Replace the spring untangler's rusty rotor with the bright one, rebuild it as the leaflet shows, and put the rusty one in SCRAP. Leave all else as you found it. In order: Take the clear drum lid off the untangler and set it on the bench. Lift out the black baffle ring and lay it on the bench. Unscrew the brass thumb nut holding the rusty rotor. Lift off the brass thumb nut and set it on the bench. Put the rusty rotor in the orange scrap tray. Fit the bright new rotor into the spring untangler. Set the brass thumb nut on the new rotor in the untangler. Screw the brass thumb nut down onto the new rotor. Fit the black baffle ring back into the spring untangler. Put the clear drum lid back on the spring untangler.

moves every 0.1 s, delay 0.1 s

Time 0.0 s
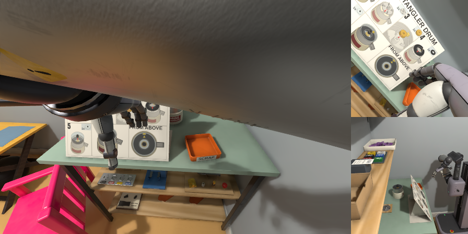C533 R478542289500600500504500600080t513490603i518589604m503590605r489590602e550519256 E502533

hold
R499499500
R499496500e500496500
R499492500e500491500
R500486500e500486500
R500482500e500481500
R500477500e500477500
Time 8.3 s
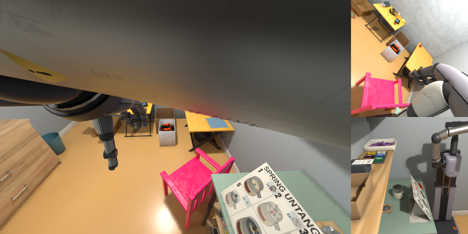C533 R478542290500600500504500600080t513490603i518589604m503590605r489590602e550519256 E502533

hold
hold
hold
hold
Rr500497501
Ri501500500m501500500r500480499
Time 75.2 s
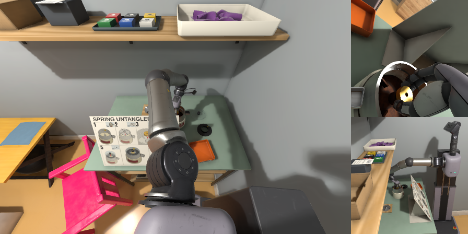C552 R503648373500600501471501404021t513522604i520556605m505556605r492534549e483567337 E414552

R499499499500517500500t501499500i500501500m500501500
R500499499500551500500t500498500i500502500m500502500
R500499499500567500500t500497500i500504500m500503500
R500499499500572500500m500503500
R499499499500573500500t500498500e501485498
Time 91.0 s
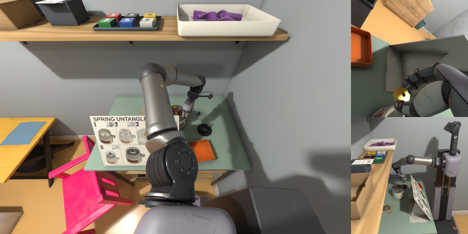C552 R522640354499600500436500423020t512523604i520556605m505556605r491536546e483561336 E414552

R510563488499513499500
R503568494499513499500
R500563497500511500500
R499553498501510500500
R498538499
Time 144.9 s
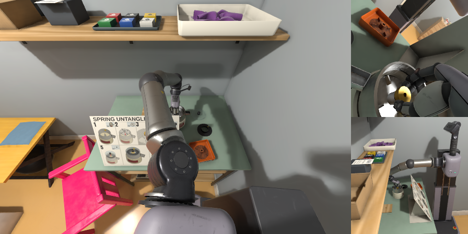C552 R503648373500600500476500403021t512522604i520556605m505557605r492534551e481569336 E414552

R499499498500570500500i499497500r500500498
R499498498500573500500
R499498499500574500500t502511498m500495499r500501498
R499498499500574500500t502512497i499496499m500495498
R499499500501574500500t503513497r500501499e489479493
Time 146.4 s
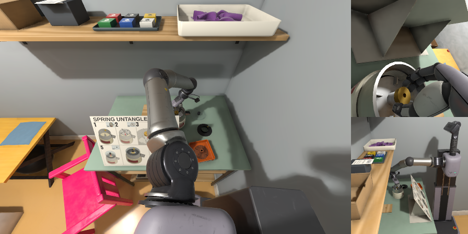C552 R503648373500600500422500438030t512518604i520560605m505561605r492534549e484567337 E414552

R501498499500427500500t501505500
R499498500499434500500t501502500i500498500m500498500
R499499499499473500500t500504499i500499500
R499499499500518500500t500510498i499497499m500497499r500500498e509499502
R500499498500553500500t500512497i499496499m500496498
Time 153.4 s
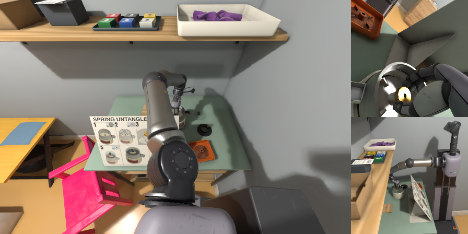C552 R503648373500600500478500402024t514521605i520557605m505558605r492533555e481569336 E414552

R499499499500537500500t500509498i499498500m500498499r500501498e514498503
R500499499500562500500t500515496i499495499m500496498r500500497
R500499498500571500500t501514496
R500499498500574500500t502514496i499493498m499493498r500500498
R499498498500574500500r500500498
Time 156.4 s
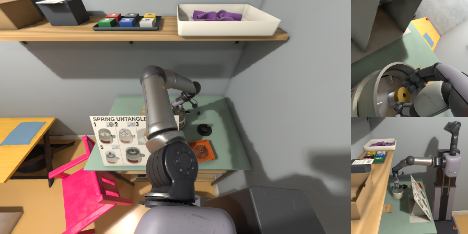C552 R503648373500600500402500483024t511520604i520557605m505558605r492534552e483563336 E414552

R500499500500430500500t500498500i500503500
R500499499500427500500m500502500
R500498499500427500500
R500498499500426500500t500499500i500501500r500500501e487507499
R500498500499439500500t501499500i500501501r500500502
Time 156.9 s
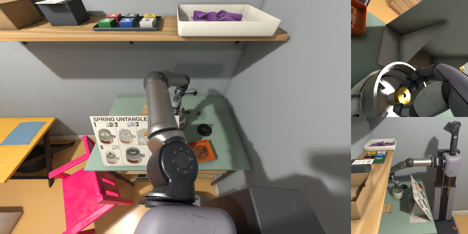C552 R503648373500600500463501407029t511519604i520560605m505561605r492534553e482569337 E414552

R500499500499461500500i500502501m500501501r500500502
R500499499t501499500r500500502
Rt501499500
hold
hold
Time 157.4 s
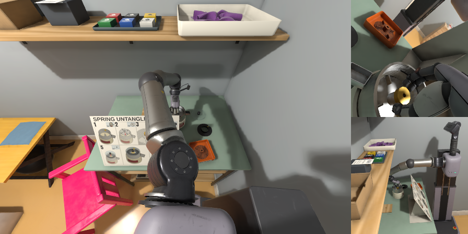C552 R503648373500600500497500400031t512517604i520561606m505562605r492534555e479569336 E414552

R500500499500519500500t500499500i500501500
R500500499501535500500t500504500i500495500m500495500
R501500499500534500500t500505500i500494500
R501500498500521500500i500494500m500494500
Rt500504500i500494500m500494500
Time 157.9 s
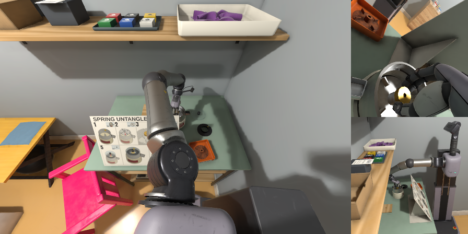C552 R503648373500600500465500406024t512521604i520557606m505558606r492534555e482569337 E414552

Rt501504499i499497499m500496498
R499500499t502518495i498492497m499491496r500500498
Rt504530488i498486495m499486493
Rt504533485i498484494m499484493r500500497
R499499499500503500500t503525490i498488496m500488495
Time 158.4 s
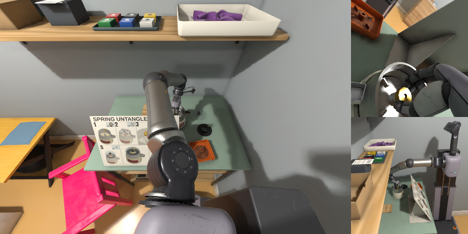C552 R503648373500600500463500407019t513523604i520554605m505556605r492534553e483569337 E414552

R499499499500519500500t502522492i498490496m500489495r500500498
R499499499501538500500r500500498e509494501
R499499499501552500500r500500498
R499499499501558500500
R499499499500560500500t502524491i499489497m499488495r500500498
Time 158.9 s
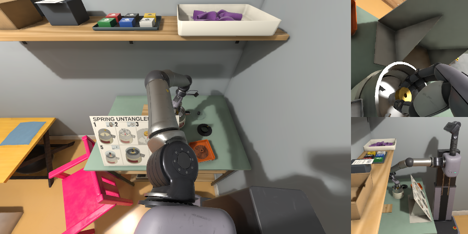C552 R503648373500600500424500436020t513523604i520554605m505556605r492534550e484567337 E414552

R499499499500560500500t502527489i498487496m499486494
R499499499500561500500t502525490i498488496m500487495r500501498
R499499500500560500500t504524491e489481493
R498499500500561500500t507525490m500486494
R499499501500558500500t510528488i498487495m499484493r500501499
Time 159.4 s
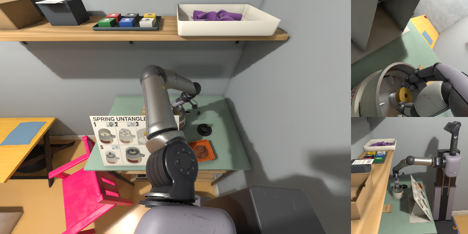C552 R503648373500600499401500516019t506524603i520553605m506557605r492535548e481560335 E414552

R500499500501542499500t512531486i497486495m498483492
Rt511524492i497490497m499487495
R500499499500509499500t505508499i499496499m500496499
Rt501498501i500500499m501503501r500499501
Rt501497500i500501499m500504500
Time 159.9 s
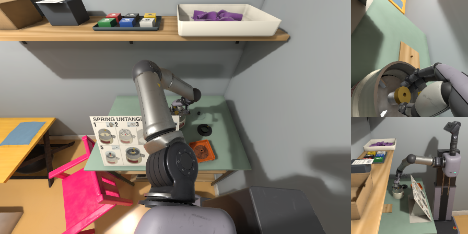C552 R503648373500600500414500551020t504523603i521555605m506556605r492536547e478557333 E414552

R500499498t501496500i500503500m500504500
Rt501496500i500503500m500504500
Rt504494500i499506500m500505500r500499503
Rt506496501i499505501m500502500r500499505
hold
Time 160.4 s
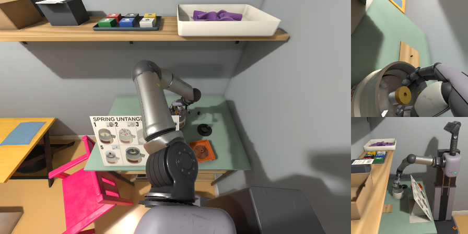C552 R503648373501600500414501551033t508517604i521561605m506563605r492534551e477557333 E414552

Rt504499501r500500504
Rr500500503
hold
Rm499500500
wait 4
R499500500
hold
hold
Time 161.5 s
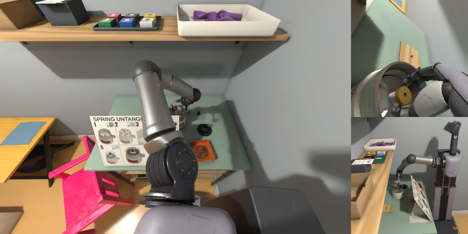C552 R503648373501600500414501551034t512516605i520563606m505562605r492534555e477557333 E414552

hold
R500499499500479500500t501501500
R500499498500458500500
R501499498500442501500
R501499499500440501500t500504500i499494500m500496500e518518509
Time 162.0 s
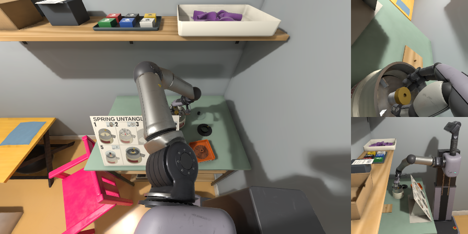C552 R503648373501600500403501526034t513516605i520563606m505562605r492534555e480560335 E414552

R501499499500456501500t500505500m500495500
R500499499500476500500t500505500i500494500
Rt500505500i500493500m500495500
Rt500504500i500495500m500495500
Rt500501500i500497499m501500500
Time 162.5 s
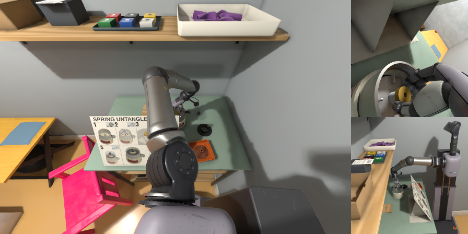C552 R503648373500600500402500478023t513521605i520556606m505557605r492534555e483563336 E414552

Rt501514496i499492497m500495498r500500499
Rt503527490i498486495m500489495r500500498
R500499499500503500500t504534484i497482493m499484492
R500499498500520500500r500500498
R499499498500540500500t503533485i497480493m500484493r500500498
R498498499500556500500m500484493r500500498
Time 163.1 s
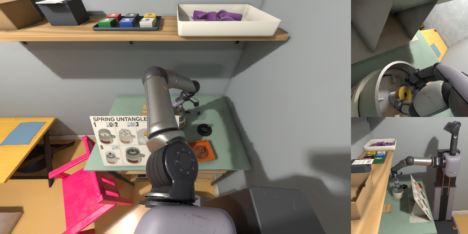C552 R503648373500600500401500489019t512524604i520555606m504556605r492534553e482562335 E414552

R498498499500560500500t507533485i496482493r500500498
R499498500500545500500e489483492
Rt511526491i497489496m499487495r500500499
R501499502501510499500t507509499i500496499m500495499
Rt504499501i502501500m501500500r500500501
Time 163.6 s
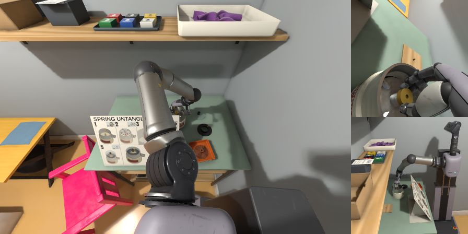C552 R503648373499600499413500549017t501524603i521551605m505557605r492534550e478557333 E414552

Rt504497500i501503500m500502499
Rt504496500i500504500m500503499
Rt502496500i500504500m500504500
R500498498500500500500t505493501i499509500m500506501r500500502
Rt505495501i498509500m500503501r500500503
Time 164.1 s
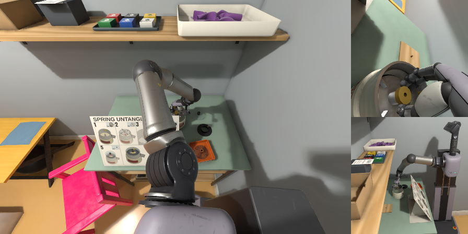C552 R503648373500600500414500550027t505519603i523557605m506561605r492534551e478556333 E414552

R499499499t506497501i498505500m500501500r500500503
Rt504500500i498501500r500500502
Ri499499500
Rr500500501
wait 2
R499490499
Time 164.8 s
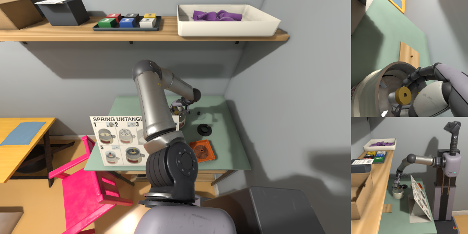C552 R503648373500600500414500550034t512516604i520563605m506563605r492534555e478556333 E414552

R501480499t500498500i500502500m500502500
R508469496
R519465492t500497500i500503500m500503500
R535472487
R550484483500499500500t501496500i500503500m500503500
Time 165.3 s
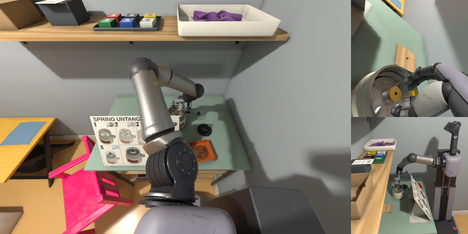C552 R508638371500600500414500550040t512513604i520566605m506566605r492534555e476554331 E414552

R560494480
R564499479t500496500i500503500m500503500
R564502478t500497500i500503500m500503500
R563506477500499500500t500497500i500504500m500503500
R560515478t500496500i500504500m500504500
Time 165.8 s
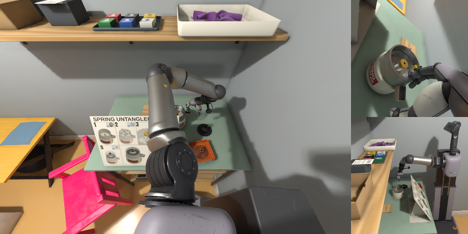C552 R533637363500600500413500549049t513509604i520570605m506570605r492534555e490563337 E414552

R555525480
R544539484t500496500i500504500m499504500
R532548488500499499500t500497500
R518547492t500497500i500503500m500503500
R508539495
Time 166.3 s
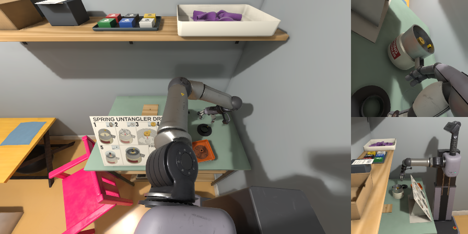C552 R550653357500600500412500548059t512504604i520575606m505575605r492534555e507577339 E414552

R502524498
hold
R499503499
hold
hold
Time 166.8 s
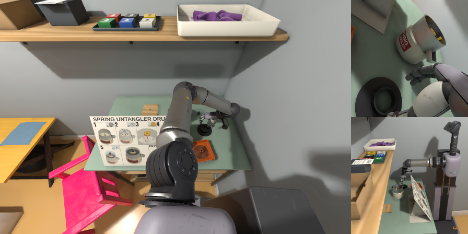C552 R551659357500600500412500548060t512503604i520576606m506576605r492534555e509580338 E414552

hold
R499506499
R499513499
R499522499
R498525499
R498525499
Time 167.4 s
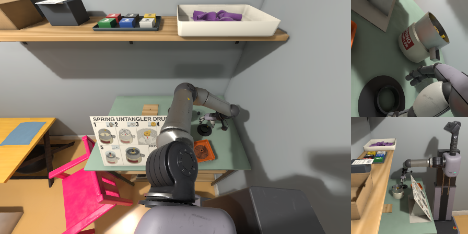C552 R551664357500600500412501548060t512503604i520576606m506576605r492534555e512583338 E414552

R498521499t500502500
R499517499t500508500i500498500m500497500
R499514499501500500500t500501500m500498500
R499509499
hold
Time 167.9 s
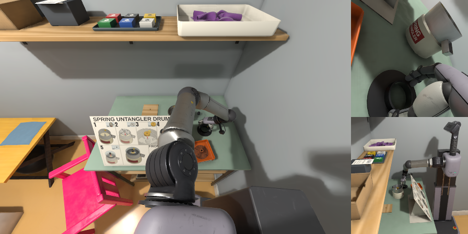C552 R551672356500600500412500548055t512507604i520574605m506574605r492534555e514586337 E414552

R499501500500500500500
Rt500505500i500496500m500496500
Rt500511500i500489500m500489500
Rt500502500i500499500m500498500
Rt501507500i500498500m500497500r500500499
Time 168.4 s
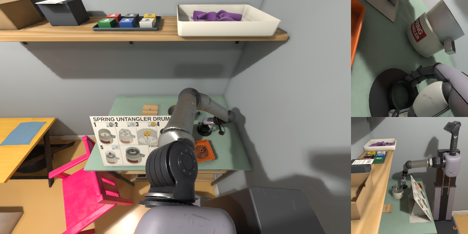C552 R551673357500600500412500548047t512509604i520569606m506569606r492534555e514586337 E414552

Rt501515498i499496499m500495498r500500498
Rt502523497i499490499m499490498r500500497
Rm499489498
Rt501522496i499488499m500487498r500500498
Rr500500498
Rr500500498
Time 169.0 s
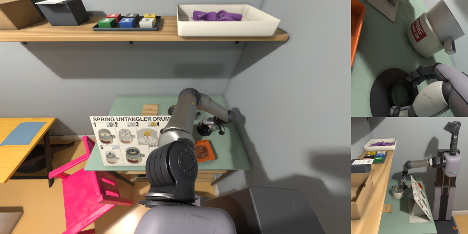C552 R551673357500600500412500548045t513512605i520569605m505569605r492534551e514586337 E414552

R499499499
Rr500500498
hold
R499495499
R499489499r500501498
R499476499500496500500
R499460499500489500500
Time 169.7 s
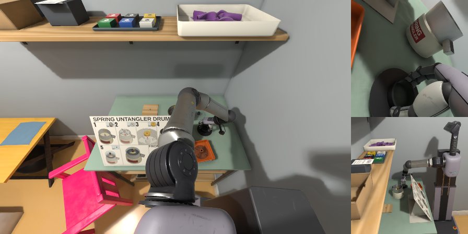C552 R551670356500600500412500547045t513511605i520569605m505569605r492535548e513585337 E414552

R498446499500483500500
R497438500500478500500t500522496r499501499
R490439502500476500500
R480445506500475500500
R470456509500476501500e475475501
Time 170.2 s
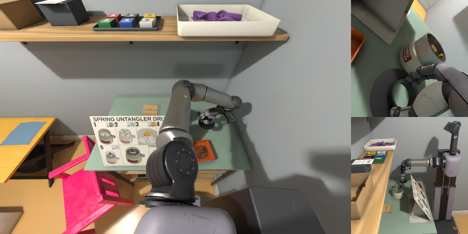C552 R549647357500600500402500520045t512511605i520568605m506569606r491536547e506577339 E414552

R463468511500476501500
R457479513500476501500
R452486515500475500500
R445492518500475500500
R440495519500475500500
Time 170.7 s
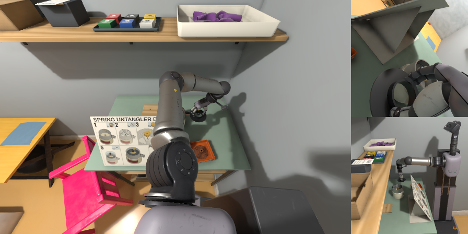C552 R531639363500600500401500485045t511511605i520568605m506569606r491536547e494567338 E414552

R436497520500476500500e473480493
R435498520500476500500t503522496r500501500
R441498519500478500500
R452498515500482500500
R466499510500487500500
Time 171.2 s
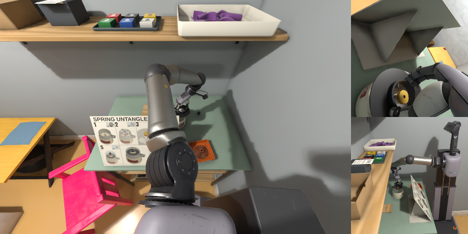C552 R507638372500600500411500454045t513511605i520568605m506569606r491537547e484561336 E414552

R481499505
hold
hold
hold
R500502499505499501500
R500506498509499502500
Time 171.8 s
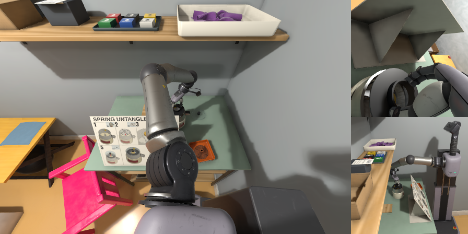C552 R503638373500600500414500449045t513511605i520568605m506569606r491537547e482560335 E414552

R500508498510498502500
R500509497509497502500
R500509497
R501508496t501522495
R501509497500500500500
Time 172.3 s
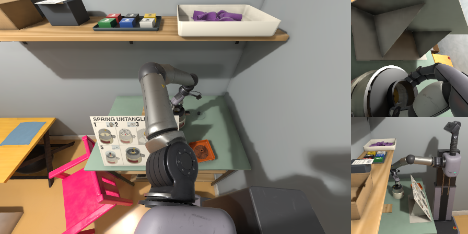C552 R503642373497599511416503447045t513511605i520568605m506569606r491537547e482559335 E414552

R500509498498500499500
R499508499497502499500
R499505500496503499500
R499503500496505499500
R499501500496505499500
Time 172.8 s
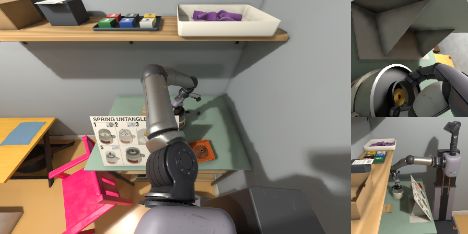C552 R503645373498600509415503448045t513511604i520568605m506569606r491537547e483561335 E414552

R499501500496506499500
R499501500497505500500
R500502500497502500500
R500502500497499500500
R500503500498497499500
